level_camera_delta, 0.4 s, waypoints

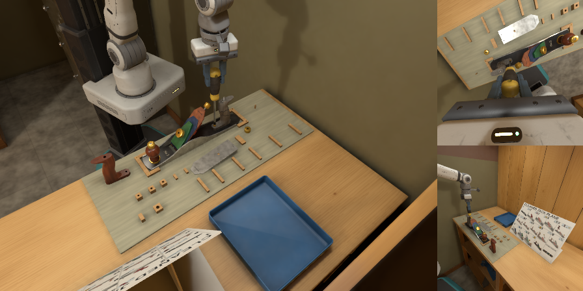R -7 484 667, 0 100 0, -94 0 -33, 31. Camera 1510, 1 75 66, 100 -1 0

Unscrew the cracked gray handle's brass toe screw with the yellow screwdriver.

R500490500499518500491
